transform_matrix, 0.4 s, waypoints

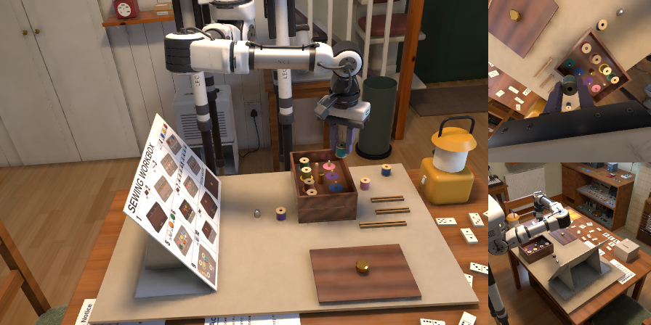R 647 251 241, -1 0 -100, -55 -84 0, 27. Base. Camera 1497 55 789, -83 -5 -56, 0 100 -9
matrix: 0.835 -0.550 -0.009 0.647 -0.550 -0.835 0.002 0.251 -0.008 0.003 -1.000 0.241; gripper: 0.027
base: 0.000 0.000 0.000

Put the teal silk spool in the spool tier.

matrix: 0.865 -0.501 -0.005 0.646 -0.501 -0.865 -0.001 0.251 -0.003 0.004 -1.000 0.150; gripper: 0.022
